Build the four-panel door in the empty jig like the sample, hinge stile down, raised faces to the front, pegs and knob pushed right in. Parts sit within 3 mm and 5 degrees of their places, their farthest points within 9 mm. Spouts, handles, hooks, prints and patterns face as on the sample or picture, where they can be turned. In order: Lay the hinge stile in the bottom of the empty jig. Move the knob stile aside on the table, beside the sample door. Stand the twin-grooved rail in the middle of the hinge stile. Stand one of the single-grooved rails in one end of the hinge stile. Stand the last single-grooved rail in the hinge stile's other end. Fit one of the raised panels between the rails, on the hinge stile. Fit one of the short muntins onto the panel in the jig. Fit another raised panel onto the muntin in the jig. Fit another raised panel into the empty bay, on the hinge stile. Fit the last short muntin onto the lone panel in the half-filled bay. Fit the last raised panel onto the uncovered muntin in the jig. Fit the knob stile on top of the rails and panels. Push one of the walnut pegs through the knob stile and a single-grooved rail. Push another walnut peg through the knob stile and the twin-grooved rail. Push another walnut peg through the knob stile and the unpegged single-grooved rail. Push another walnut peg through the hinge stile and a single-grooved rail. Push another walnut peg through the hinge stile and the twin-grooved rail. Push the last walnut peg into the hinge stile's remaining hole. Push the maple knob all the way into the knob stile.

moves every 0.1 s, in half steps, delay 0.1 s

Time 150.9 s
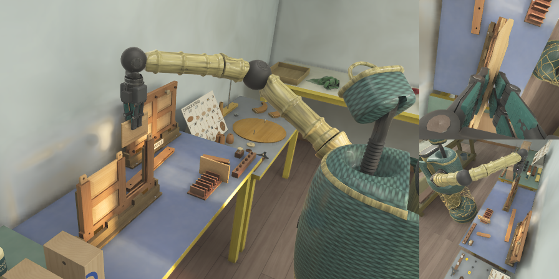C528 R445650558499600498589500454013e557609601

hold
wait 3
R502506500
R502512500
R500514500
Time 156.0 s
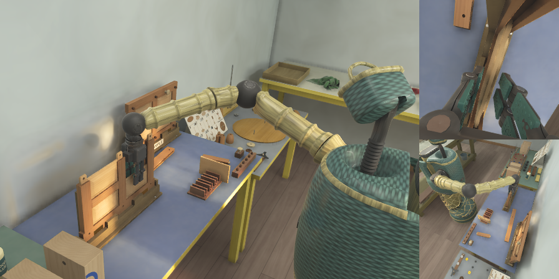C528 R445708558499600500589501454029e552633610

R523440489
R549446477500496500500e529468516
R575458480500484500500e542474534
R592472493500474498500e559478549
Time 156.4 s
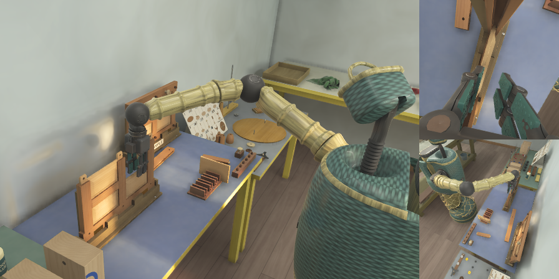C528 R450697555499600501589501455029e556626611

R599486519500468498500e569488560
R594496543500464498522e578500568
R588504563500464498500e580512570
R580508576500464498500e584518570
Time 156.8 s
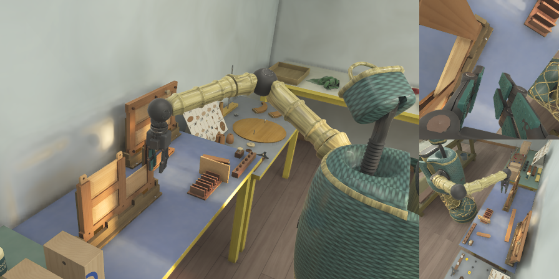C528 R470693558499600501597501477032e571623624

R573512582500464498500e582522564
R567516587500464498500e581528560
R563518589500464498500
R561518591500464498500
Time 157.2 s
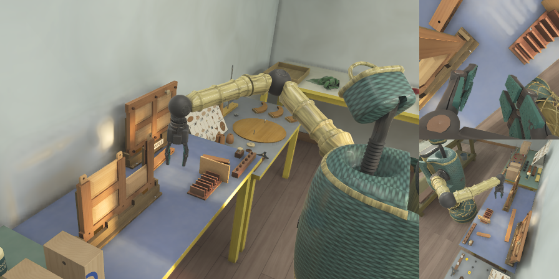C528 R486695576499600501600501504051e589628638

R557520591500464498500
R555522589500464498500
R553522591502464498500e576536536
R551524593502464498500
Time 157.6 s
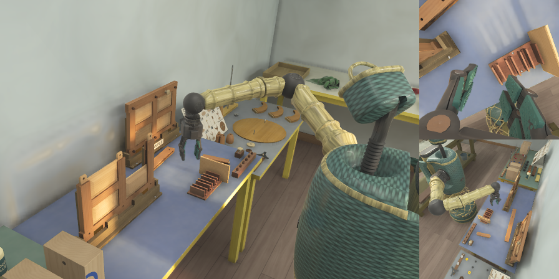C528 R499700596499600500595501531051e608634648

R547526592500464498500
R547526592500464500500
R547528592502464500500
R545530594502464500500e563534517
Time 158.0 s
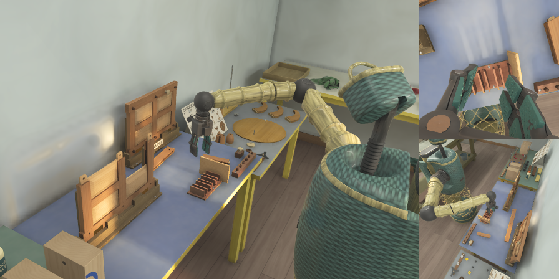C528 R510705616500600500583501556051e624641655

R541532594502464500500e561536515
R541534592500464500500
R541536592500464500500
R539540590502464500500
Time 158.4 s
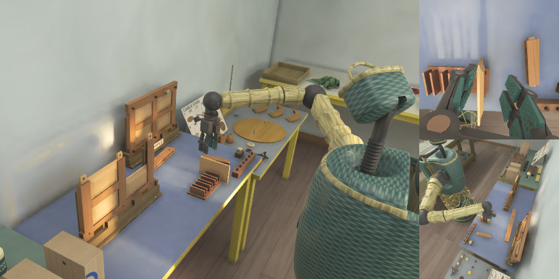C528 R519712637499600500564501577051e638648658

R537548588502464500500
R535554584502466500500
R530558570502468500500
R521556553502472500500
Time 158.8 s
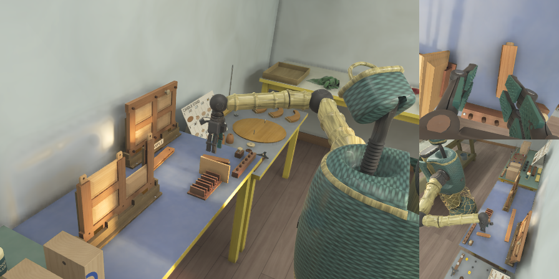C528 R527723657499600500542501591051e647654659

R512544529502480500500e504520502
R505526510500488500500e502518502
R502510500e502510502
Re500498500
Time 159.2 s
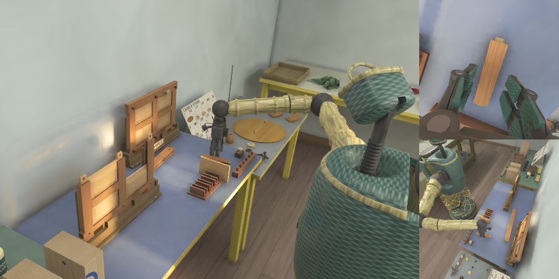C528 R530733665500600499526501596051e650658660

hold
R498498498
hold
hold
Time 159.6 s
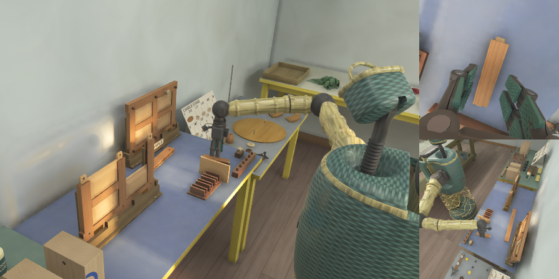C528 R530733665500600500526501596051e650658660

hold
R498498498
hold
R500498498
hold
R500498498
R500502498
R500510498
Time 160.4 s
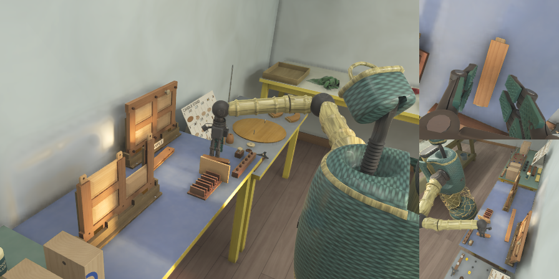C528 R530733665500600500526501596051e649658659

R500522498
R500534498
R500534500
R500522500502500500500
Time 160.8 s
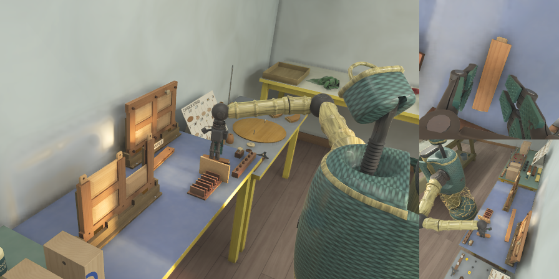C528 R530738664500600499526501596051e649659660

R500508498
hold
hold
hold
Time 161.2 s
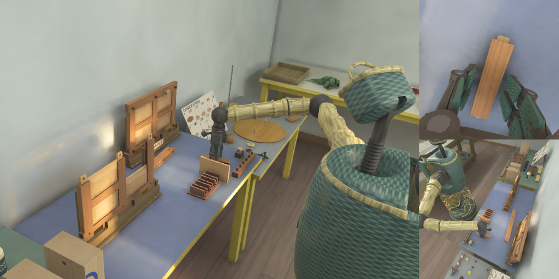C528 R530741664500600500526500596051e648660660

R500500500500500500468
hold
hold
hold
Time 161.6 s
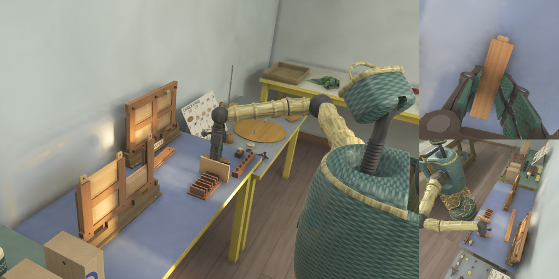C528 R530741664500600500526500596033e648660660

R500498498
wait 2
R500494498
R500486498
R498468498500498502500
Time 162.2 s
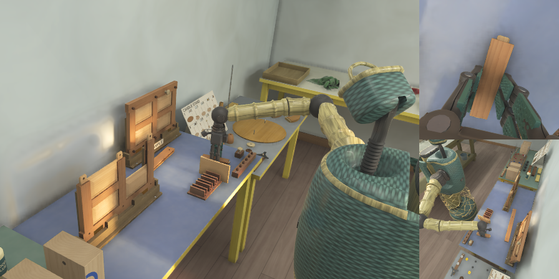C528 R530740664500600500526500596033e648660660

R496450492502494504500
R489432475509488512500
R480422457513480521500
R473422443515476523500e528494498
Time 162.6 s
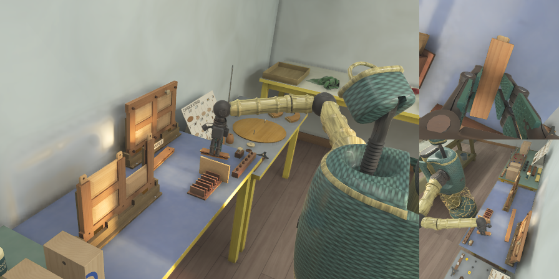C528 R528729661493600504520497598033e651657659

R468430434517476523500
R464438426517478523500
R462440424519478523500
R460442422519476523500
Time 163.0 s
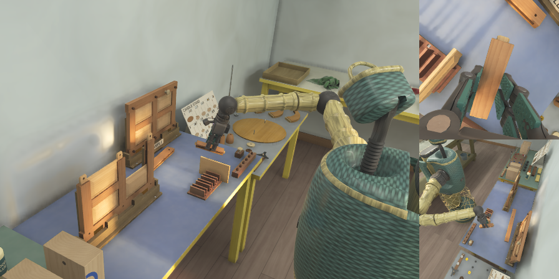C528 R521714646474595515504486599033e655655659

R460448420521476521500
R460450420523478521500
R458450420523478521500e472486500
R458450420523480521500
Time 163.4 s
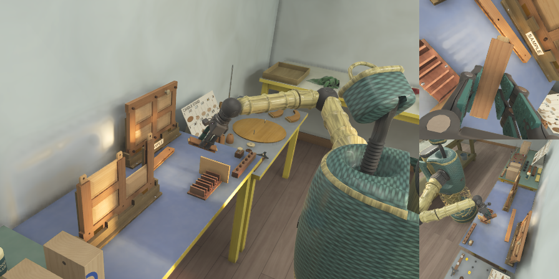C528 R513702629456586524490469594033e651650659

R458452420525480521500
R458456418527480519500
R456454418529482518500
R454456418529484518500e431476490
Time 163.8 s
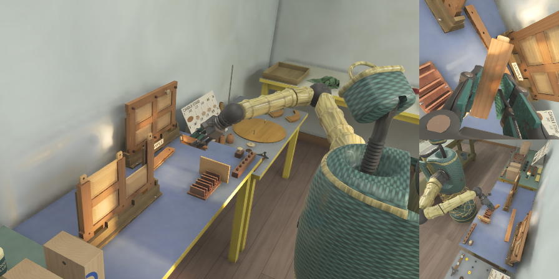C528 R503692611440573532483449584033e642645658

R454458418529484516500e423480486
R454458418531484516500e419470480
R452456418531484518500e417464474
R450458419531486516500e410468471
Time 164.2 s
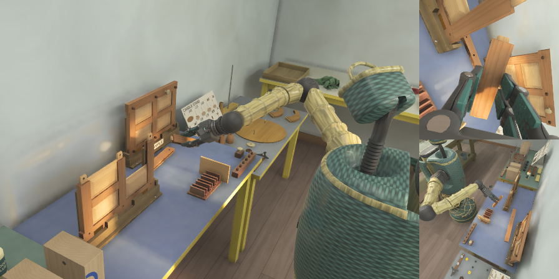C528 R493682594427556539481429568033e625639654

R450462419533488516500
R448462421533490516500
R446462421533490516500
R442462421535492516500
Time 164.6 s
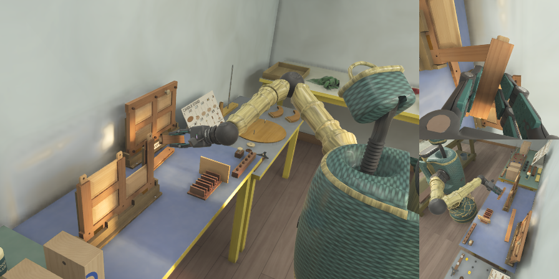C528 R482674577418537543486413547033e604631647

R440466423535494516500e401472439
R434468427535494514500e404476435
R428474436535496514500
R424484456533496514500
